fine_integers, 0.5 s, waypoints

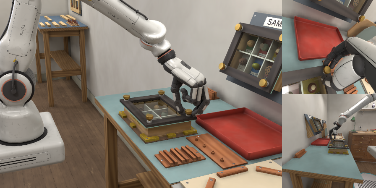R 621 -143 91, -1 0 -100, 76 -65 0, 30, tips 21 41 176, 34 92 178, 9 92 178, -14 57 94, -31 56 84. Base. Camera 14 -1145 555, 37 87 -33, 92 -39 1
62110,-14278,9110,-28525,-13150,97,3000,2083,4055,17633,3357,9183,17818,860,9187,17762,-1383,5690,9386,-3067,5561,8404,0,0,0

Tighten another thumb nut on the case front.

62175,-14290,9120,-29234,-11429,107,191,2337,6479,17077,3171,7812,17540,798,7619,17405,-1383,5790,8986,-2967,5561,8205,-32,24,0
